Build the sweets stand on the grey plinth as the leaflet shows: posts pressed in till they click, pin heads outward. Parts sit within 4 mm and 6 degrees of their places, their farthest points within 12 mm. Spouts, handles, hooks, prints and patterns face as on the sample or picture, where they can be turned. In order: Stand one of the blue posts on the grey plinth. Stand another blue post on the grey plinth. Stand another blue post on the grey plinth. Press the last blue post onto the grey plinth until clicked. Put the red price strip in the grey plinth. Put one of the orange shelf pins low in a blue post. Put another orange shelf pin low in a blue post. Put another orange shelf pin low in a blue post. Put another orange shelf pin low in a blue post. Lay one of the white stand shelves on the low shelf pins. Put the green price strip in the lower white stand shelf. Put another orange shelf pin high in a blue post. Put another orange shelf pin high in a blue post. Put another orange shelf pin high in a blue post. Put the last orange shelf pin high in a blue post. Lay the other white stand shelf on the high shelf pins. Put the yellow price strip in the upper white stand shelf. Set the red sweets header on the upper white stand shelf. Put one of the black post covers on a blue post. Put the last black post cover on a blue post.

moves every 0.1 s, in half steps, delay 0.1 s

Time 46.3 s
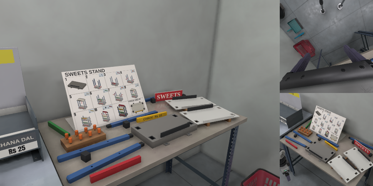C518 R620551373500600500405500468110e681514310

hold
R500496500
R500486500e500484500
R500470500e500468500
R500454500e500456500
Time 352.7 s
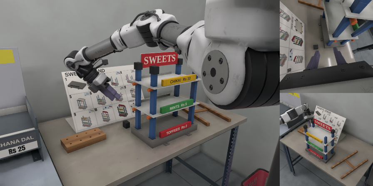C518 R476576453567573514556463426046e511501404

R535588550
R526576542
R519558530
R512540520
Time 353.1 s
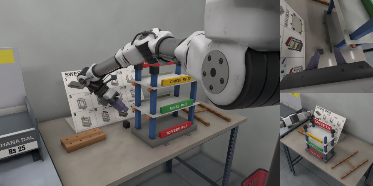C518 R483594463567573514556463426046e510515405

R508524512
R504512505500500500500
hold
hold
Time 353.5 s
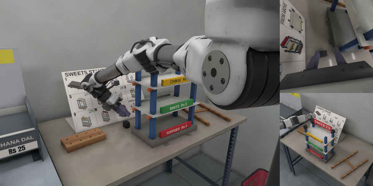C518 R485600466567573514556463426046e508520405

hold
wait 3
R498514501
R499528502
R498538501
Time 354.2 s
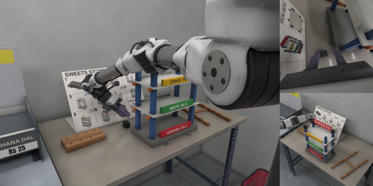C518 R485601466567573514556463426046e508520405

R498538501
R500534500
R500528500
R500518500
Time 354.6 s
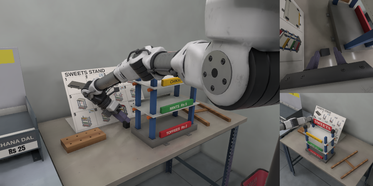C518 R485609466567573514556463426046e505526403

R498512501
R500506500
Re504508501
hold
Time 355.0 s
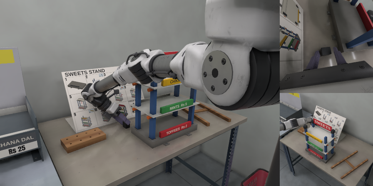C518 R485611466567573514556463426046e504529402

R501500502500500500474
hold
hold
hold
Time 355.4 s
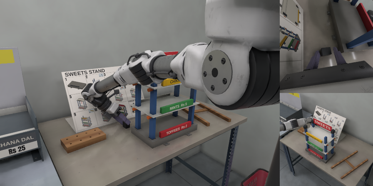C518 R485611466567573514556463426037e505530402

hold
hold
hold
hold
R500486500
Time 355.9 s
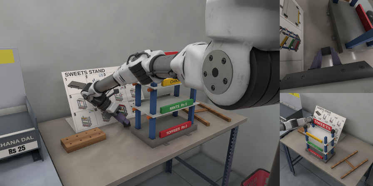C518 R485610466568572514555463426029e505529402

R496462501
R490430503501500504500
R484410502503502503500
R483394505507502504500
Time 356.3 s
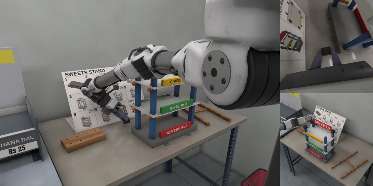C518 R484603466566573514556463426029e507524404

R481388505510500506500
R483384507510500507500
R485384506510502507500
R488384508510502507500
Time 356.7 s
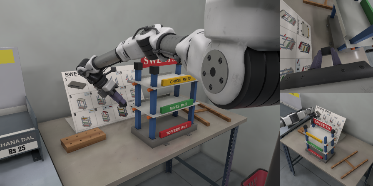C518 R480581468564575519558470424029e511508405

R490384507508502506500
R494384510508500506500
R501384512510502507500
R511384516510502507500
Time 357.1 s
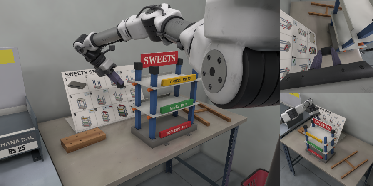C518 R478558469560577523558478421029e514494404

R519388517508502508500
R535394521508502508500
R551402525510502507500
R572414526510500506500
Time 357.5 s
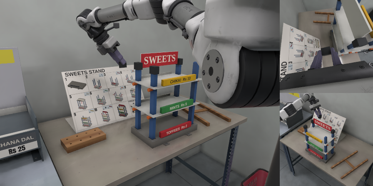C518 R482535473556578528558487420029e520482402

R586430526508500506500
R598448525508502508500e596474494
R605460520508502508500e608494499
R612472514506502507500e613506497
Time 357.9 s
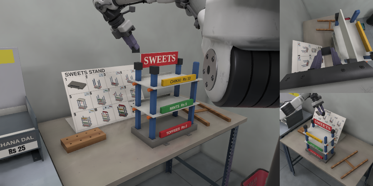C518 R496521477553579532558494419029e536472399

R614474508505502503500e609504488
R615478497502502501500e605506483
R615480489e603504475
R615482480e598496464
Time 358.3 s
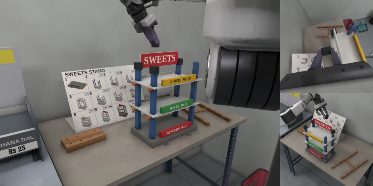C518 R521514479550579535557501418029e558473397

R613482473e597502461
R611488465e598512458
R607498460e600526458
R602520457e598538456
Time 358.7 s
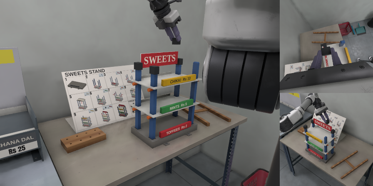C518 R544511473550579535557501418029e578474389

R590540458e587538455
R564558470
R536562482
R514554492
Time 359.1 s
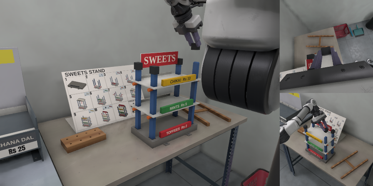C518 R562517465550579535557501418029e596481381

R505538496
R500520500
R500510500
hold
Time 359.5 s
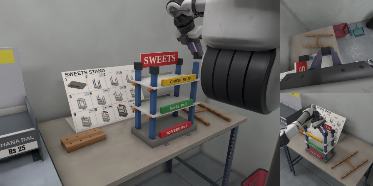C518 R564526464550579535557500418029e598485380

hold
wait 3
R500502500
R498506499
R496510499502500499500
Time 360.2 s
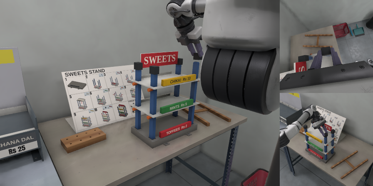C518 R564526464550579535557500418029e598485380

R496510499
R498512501
R498512501
R500512500
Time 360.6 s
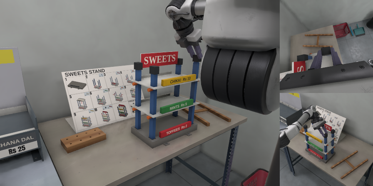C518 R563528464550579536557501418029e599486380

R500510500
R500512500
R500514500
R500516500
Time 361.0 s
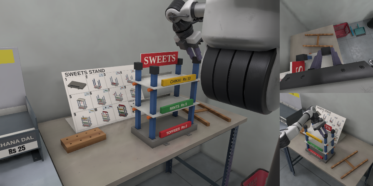C518 R563530464550578536557501418029e599486381

R502520499
R502522499
R502522499
R502522499
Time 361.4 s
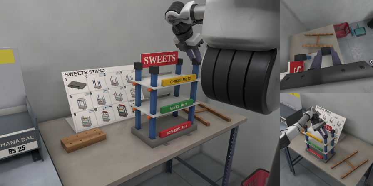C518 R563532464551578536557502418029e599487381

R502522499
hold
R500508500
R500502500
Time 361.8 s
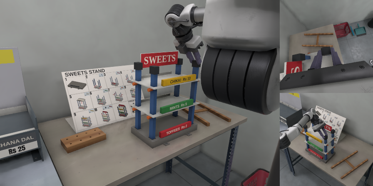C518 R563534464550578536557501418029e599488381

R499498498
hold
hold
hold
R499502498
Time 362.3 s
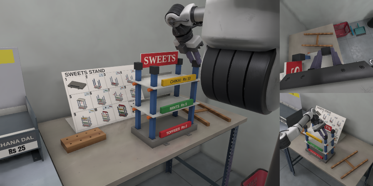C518 R563534464550579536557501418029e599488381

R499504498
R499506498
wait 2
R500500500500500500500
hold
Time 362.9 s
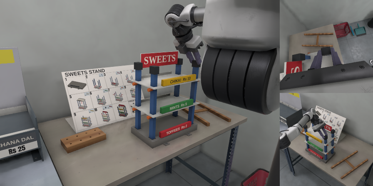C518 R563534464550578536557501418029e599488381

hold
hold
R500500500500500500518
hold
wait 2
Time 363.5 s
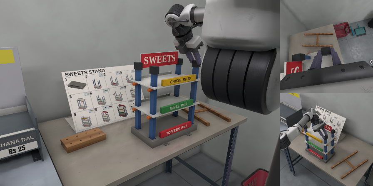C518 R563534464551578536557501418029e599488381

hold
hold
R500496500
R500484500498500501500
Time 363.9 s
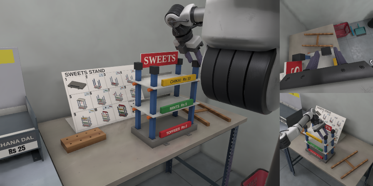C518 R563534464550578536557501418047e599488381

R500468500
R500448500
R500434500500500500540
R500422500500500500540
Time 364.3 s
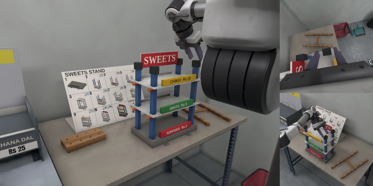C518 R563528464550579536557501418047e598486381

R500422500499500498540
R500432500500500500540e489476497
R500448500500500500540e494492502
R500464500500500500526e497498503
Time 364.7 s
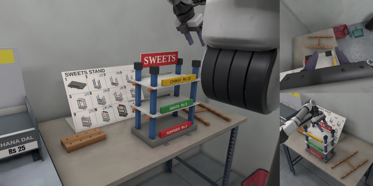C518 R563513464550579536557501418064e596479379

R500478500
R498488501
hold
hold
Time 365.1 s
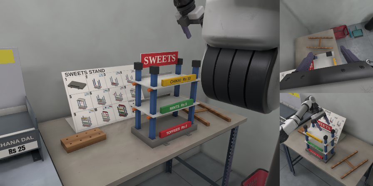C518 R563508464550579536557501418090e595478380

hold
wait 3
R501508498497500505460
R502516493493500510460
R504518493486500518460
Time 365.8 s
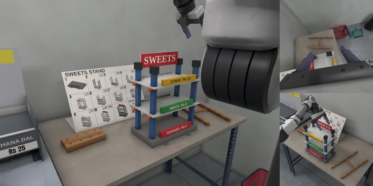C518 R563508464550579536557501418090e595479380

R507516494484500523500
R508520500480500526460
R505524503479498529460
R501528504477498529460e500518508
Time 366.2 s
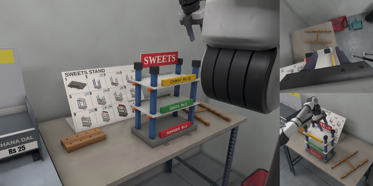C518 R564511462539588528557501418058e598483380

R499530504479500529460e499510504
R499532504479500529469e496512509
R497534503479500529500
R497532503482500526500e497520513
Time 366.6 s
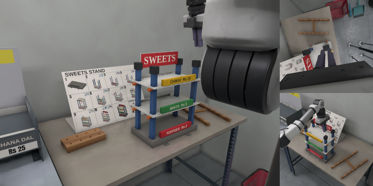C518 R564518463517598512557500418003e597486382

R497528503485500521500e497508505
R498524501490500515500e499502502
R500520500494500508500
R500514500497500505500
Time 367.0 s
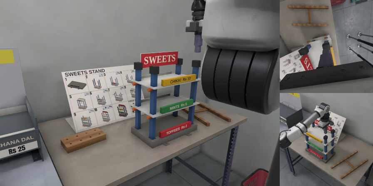C518 R564523464503600502557500418000e597489383

hold
hold
hold
hold
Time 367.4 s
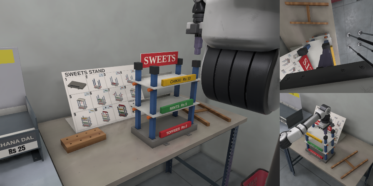C518 R563526464500600500558501418000e597490383

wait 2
R500502500
R500508500
R500512500
R500512500499500498500
R500510500
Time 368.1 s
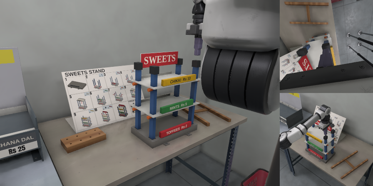C518 R563527464500600500558501418000e598490383

R500510500
R500512500
R500512500
R500512500
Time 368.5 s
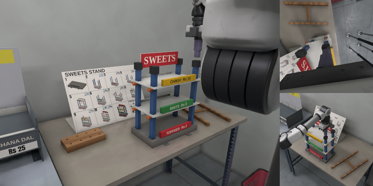C518 R563529464501600500558500418000e598491383

R500512500
R500512500
R500512500
R500510500
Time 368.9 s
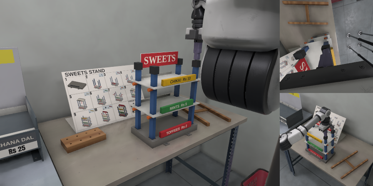C518 R563531464501600500558500418000e598492383

R500512500
R500516500
R500520500
R500520500
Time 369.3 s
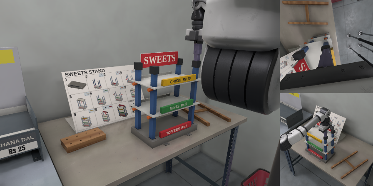C518 R563532464501600501558500418000e599493383

R500524500
hold
R501502502500500500500
R501502502498500501500
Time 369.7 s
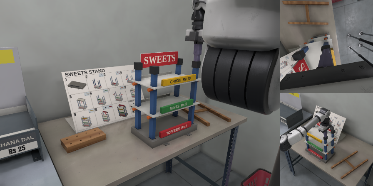C518 R563533464500600501558501418000e599493383

hold
hold
hold
hold
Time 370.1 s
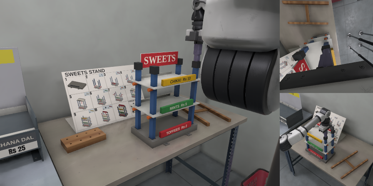C518 R564533464500600501557501418000e599493383

R499492498
R499478498498500501540
R501456498500500500540
R503442495500500500540
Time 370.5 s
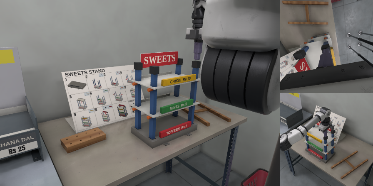C518 R564530464500600500557500418000e599492383

R507430490500500500540
R510424485500500500540
R514426482499500498540
R514434482500500500540
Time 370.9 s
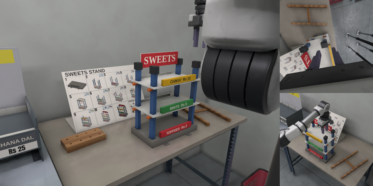C518 R565516461500600501557500418043e597486382

R511452487500500500539
R507470490
hold
hold
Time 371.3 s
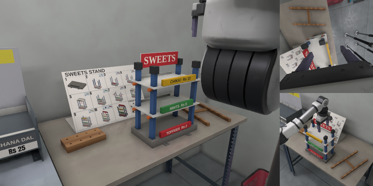C518 R567507459500600501558500418090e596480380

hold
R501500502
hold
R500500500
hold
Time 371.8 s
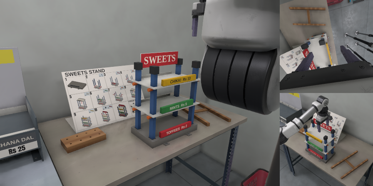C518 R567507459500600500558500418090e596480380

hold
hold
hold
hold
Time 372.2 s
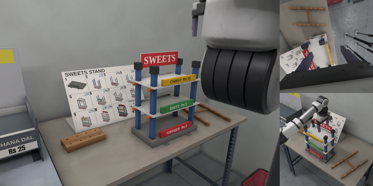C518 R567507459500600500558500418090e596480380

hold
hold
hold
hold
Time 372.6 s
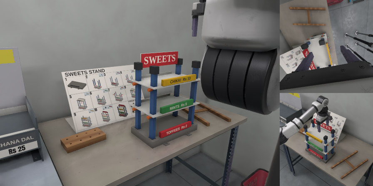C518 R567507459500600500558500418090e596480380

done
